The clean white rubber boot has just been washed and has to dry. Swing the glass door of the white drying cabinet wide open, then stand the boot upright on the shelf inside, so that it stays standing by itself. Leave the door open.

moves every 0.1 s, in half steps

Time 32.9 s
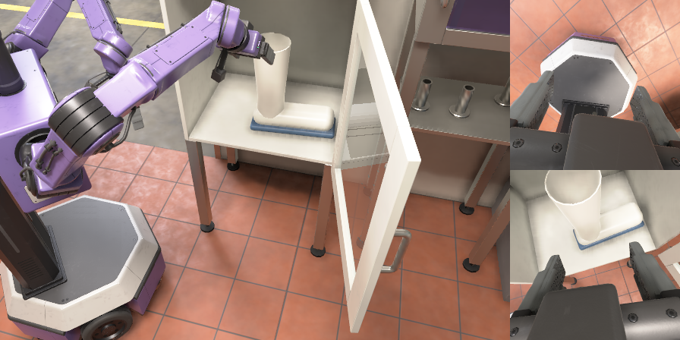C546 R495643488529571564592497462080e430610386 L407696494501600500548500412094e363624563

hold
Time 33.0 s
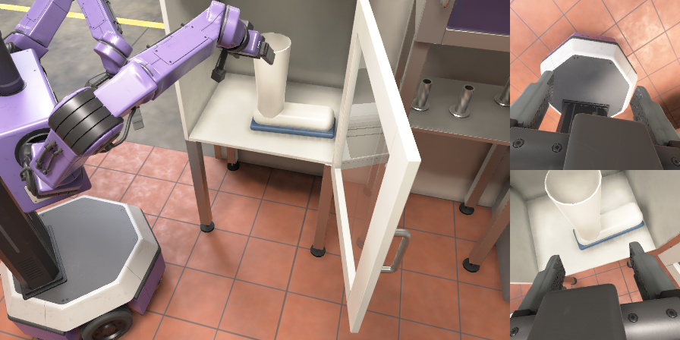C546 R495643488529571564592497462080e430610386 L407696493501600500548500412094e363624563

done
